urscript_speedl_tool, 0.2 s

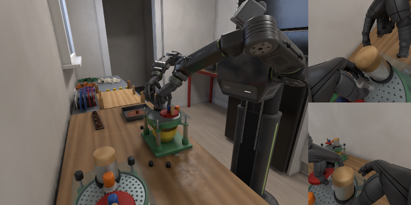R -3 265 831, 27 78 -56, -85 -8 -52, 72, tips 13 -3 105, 20 81 106, 5 82 105, -8 34 55, -18 33 50. L 31 292 747, 0 100 0, 98 0 20, 23, tips 13 -21 105, 20 -57 105, 5 -57 105, -9 -36 47, -18 -35 43. Base. Camera 480, -2 34 94, 100 5 0

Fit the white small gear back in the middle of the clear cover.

speedl(in_tool([0.000, 0.000, 0.000, 0.00, 0.00, 0.00]), a=5) # right
rq_move(27) # right
set_thumb([0.000, 0.000, 0.000]) # right
set_index([0.000, 0.000, 0.000]) # right
set_middle([0.000, 0.000, 0.000]) # right
set_ring([0.000, 0.000, 0.000]) # right
set_little([0.000, 0.000, 0.000]) # right
speedl(in_tool([-0.002, 0.004, 0.017, 0.00, 0.00, 0.00]), a=5) # left
rq_move(228) # left
set_thumb([0.002, 0.032, 0.005]) # left
set_index([0.000, -0.017, 0.001]) # left
set_middle([0.000, -0.016, 0.003]) # left
set_ring([0.000, 0.000, 0.000]) # left
set_little([0.000, 0.000, 0.000]) # left
set_base([0.000, 0.000, 0.00])
